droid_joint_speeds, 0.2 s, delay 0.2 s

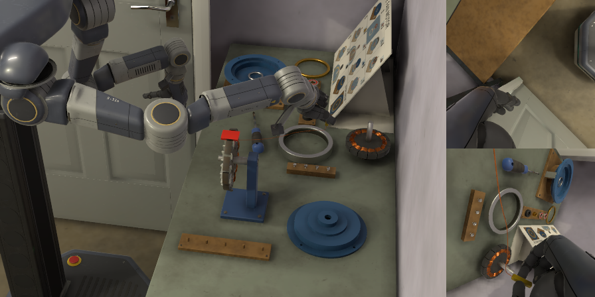R joints -2 84 -74 31 101 -55 -126, 727 77 1001, 78 21 -59, -49 78 -37, 0, tips 19 36 106, 19 53 108, 7 46 62, -10 43 56, -22 41 51. L joints -42 -16 75 102 4 -101 -40, 188 423 742, -71 19 -68, -69 1 73, 96, tips 15 12 123, 21 -106 124, 4 -106 125, -12 -107 122, -28 -104 102. Torso joints 574. Base. Camera 719 -1451 2082, -14 78 -61, 99 17 0

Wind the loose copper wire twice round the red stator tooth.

[-0.15, -0.01, -0.06, 0.27, -0.17, 0.03, 0.38, 1.00, 0.000, 0.000, 0.000, 0.000, 0.000, 0.000, 0.000, 0.000, 0.000, 0.000, 0.000, 0.000, 0.000, 0.000, 0.000, 0.00, 0.00, 0.00, 0.00, 0.00, 0.00, 0.00, 0.00, 0.000, 0.000, 0.000, 0.000, 0.000, 0.000, 0.000, 0.000, 0.000, 0.000, 0.000, 0.000, 0.000, 0.000, 0.000, 0.000, 0.000, 0.000, 0.00]
